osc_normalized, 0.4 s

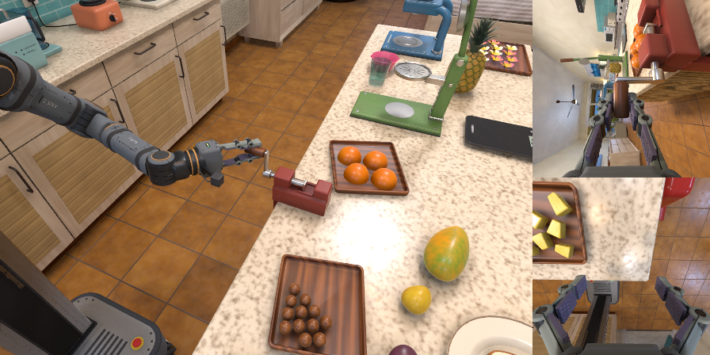R 640 -216 105, 0 0 -100, 0 -100 0, 106. L 486 500 123, 63 76 -12, 0 -16 -99, 23. Camera 782 -65 651, -30 65 -70, 91 41 -1

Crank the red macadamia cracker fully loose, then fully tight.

[0.002, -0.001, -0.002, 0.000, 0.000, 0.000, -1.00, 0.001, -0.326, -0.274, 0.000, 0.000, 0.000, 0.63]
